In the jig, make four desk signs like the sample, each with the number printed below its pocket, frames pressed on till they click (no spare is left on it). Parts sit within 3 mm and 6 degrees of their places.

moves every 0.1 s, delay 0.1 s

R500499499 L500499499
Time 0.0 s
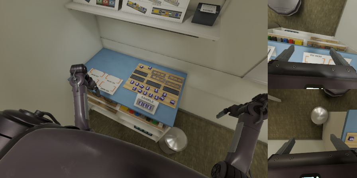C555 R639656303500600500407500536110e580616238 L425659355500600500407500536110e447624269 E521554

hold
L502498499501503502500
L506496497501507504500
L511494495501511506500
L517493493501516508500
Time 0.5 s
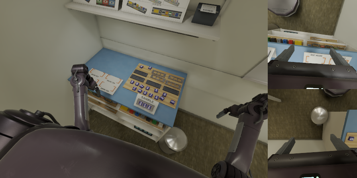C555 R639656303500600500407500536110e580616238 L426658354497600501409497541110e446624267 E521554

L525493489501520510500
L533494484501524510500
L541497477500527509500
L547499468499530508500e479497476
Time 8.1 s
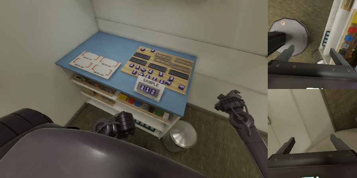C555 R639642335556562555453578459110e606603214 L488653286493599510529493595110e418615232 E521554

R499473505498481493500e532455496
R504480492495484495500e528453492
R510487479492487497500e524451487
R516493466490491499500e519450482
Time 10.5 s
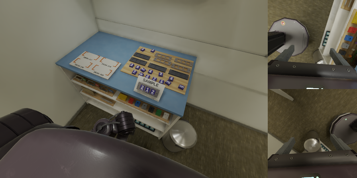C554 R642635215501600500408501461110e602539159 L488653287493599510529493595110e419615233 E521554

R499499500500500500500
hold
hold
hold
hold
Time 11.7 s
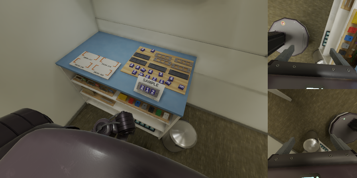C554 R641635214500600500407500462110e601539159 L488653287493599510529493595110e419615233 E521554

Le511501490
Le516501485
Le518501485
Le517501487
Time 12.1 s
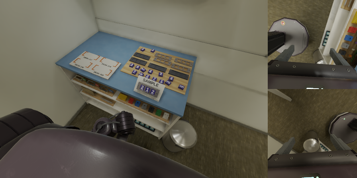C554 R641635214500600500407500462110e601539159 L488653287494599510529493595110e423615229 E521554

hold
hold
hold
B501500502
B505501510
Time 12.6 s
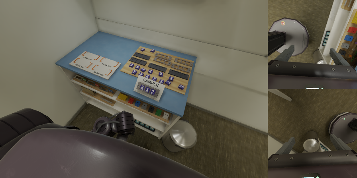C554 R641635214500600500407500462110e601539159 L488653287493599510529493595110e427615226 E521554

B511503520
B516504531
B521506540
B526507549
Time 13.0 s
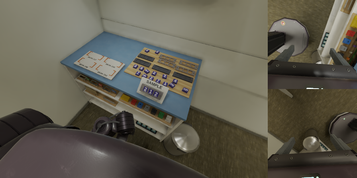C554 R641635214500600500407500462110e601539160 L488653287493599510529492595110e427615227 E521554

B530509557
B533510564
B536511570
B538511573
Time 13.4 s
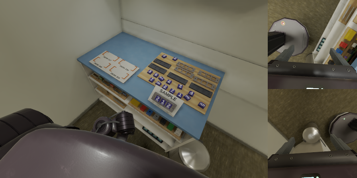C554 R641635214500600500407500462110e601539159 L488653287493599510529493595110e427615226 E521554

B540512575
B540512577
B540512578
B539512576
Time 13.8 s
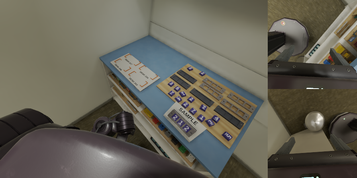C554 R641635214499600500407499462110e601539159 L488653287493599510529493595110e426615225 E521554

B538512572
B535511567
B532509562
B528508555
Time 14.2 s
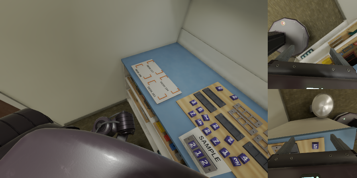C555 R641635214499600500407499462110e601539158 L488653286493599509529493595110e426615225 E521554

B524507547
B520506538
B515504528
B509502517
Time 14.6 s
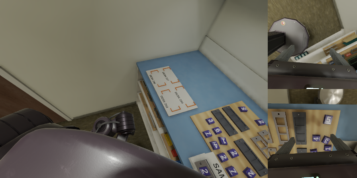C555 R641635214499600500407499462110e601538158 L488653286493599509529493595110e427615225 E521554

B504500508
hold
hold
R499499500
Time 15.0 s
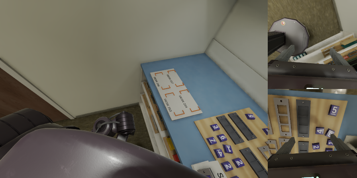C554 R641635214500600500407499462110e601539158 L488653286493599510529493595110e427615225 E521554

hold
hold
hold
hold
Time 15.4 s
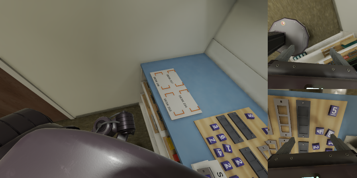C554 R641635214500600500407500462110e601539159 L488653287493599510529493595110e427615226 E521554

E499500
E485498
E459494
E425489
E394484
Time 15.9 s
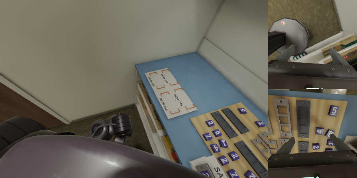C554 R642635228500600500412500453110e608539169 L482653285492599509519493598110e428615218 E516553

E373481
E366480
E372481
E393484
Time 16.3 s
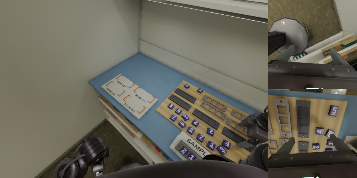C549 R623637301500600500448500414110e624540233 L457655267489599504466493594110e445617182 E484549

E425489
hold
hold
hold
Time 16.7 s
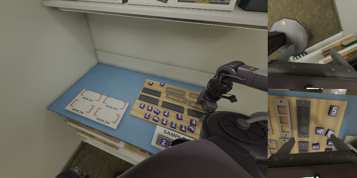C546 R595638335500600500478500402110e617541271 L447656251488599500438493578110e463618166 E466546

hold
hold
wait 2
R502504500500501500460
R505509502500502500460
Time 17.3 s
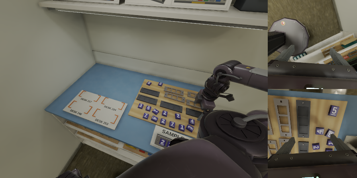C546 R594638336500600500479500402110e617541273 L447656251488599500437493578110e463618166 E466546

R512515505500504500460
R519519508501507500500
R522518510501508500500
R521514509501508500463
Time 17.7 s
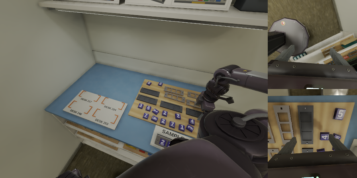C546 R600646340500600500471500404093e617542275 L447656251488599500438493578110e463618166 E466546

R514507506501505499500
R507501502500503499500
R502499501
hold
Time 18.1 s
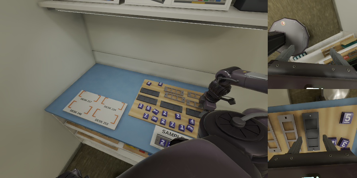C546 R606649342500600500464500407063e616543278 L447656251488599500438493578110e463618166 E466546

R500499499
hold
R500500499
R500507499
R500514498
R500517498
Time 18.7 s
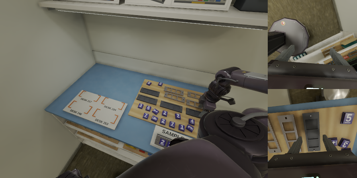C546 R606650342500600500464500407063e616543279 L447656251488599500437493578110e463618166 E466546

R500515499e500505504
R499511499e500505503
R499506499501500500460
R500502499500500500460
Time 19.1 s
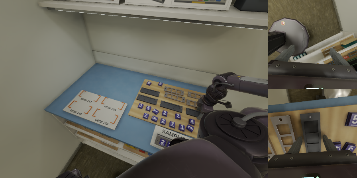C546 R606657342500600500464500407063e616545282 L447655251488599500438493578110e463618166 E466546

R500499499500500500460
hold
R500499499500500500460
R500499499500500500490
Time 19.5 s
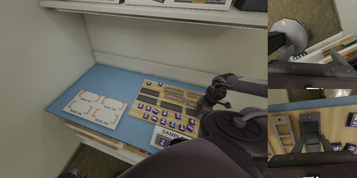C546 R606657342500600500464500407052e616545282 L447655251488599500437493578110e464618166 E466546

R499498499500500500490
R499493499500500500490
R499487499
R498482499
